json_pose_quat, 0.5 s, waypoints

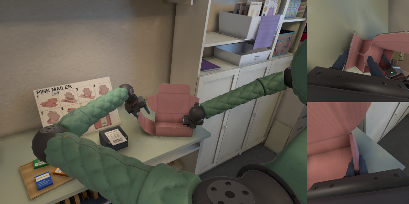R 810 -212 29, 57 -26 -78, -42 -91 0, 9. L 914 56 106, 12 -53 -84, -30 -82 48, 60. Base. Camera -66 473 782, 78 -39 -49, -42 -91 4
{"right": {"position": [0.810, -0.212, 0.029], "rotation": [0.071, 0.922, -0.200, 0.324], "gripper": 0.009}, "left": {"position": [0.914, 0.056, 0.106], "rotation": [0.266, 0.950, -0.132, 0.100], "gripper": 0.060}, "base": [0.000, 0.000, 0.000]}

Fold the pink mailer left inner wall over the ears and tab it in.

{"right": {"position": [0.810, -0.213, 0.021], "rotation": [0.072, 0.921, -0.202, 0.325], "gripper": 0.008}, "left": {"position": [0.914, 0.056, 0.115], "rotation": [0.313, 0.935, -0.163, 0.038], "gripper": 0.032}, "base": [0.000, 0.000, 0.002]}
